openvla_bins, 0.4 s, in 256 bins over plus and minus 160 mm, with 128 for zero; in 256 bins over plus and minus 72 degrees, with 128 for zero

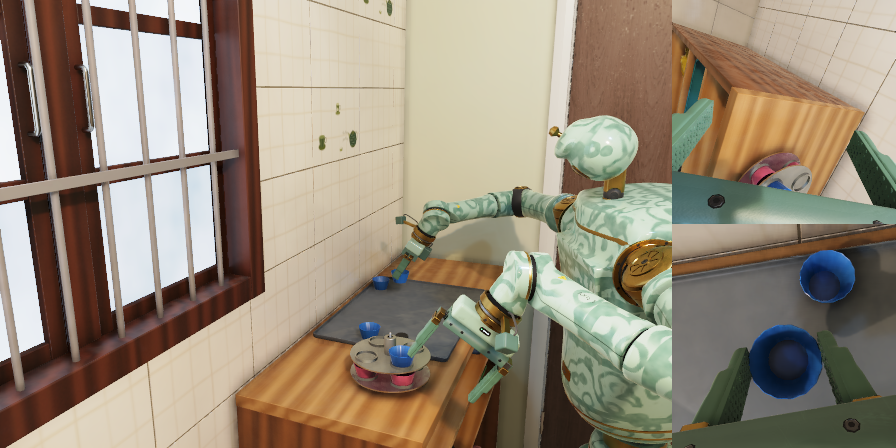R 191 143 1659, -47 80 37, 34 -23 91, 54. L 177 242 901, -53 77 34, -80 -59 9, 110. Base. Camera 609, -1 -97 -23

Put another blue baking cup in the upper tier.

109 138 54 128 114 125 119 128 128 128 128 128 128 255 128 128 128
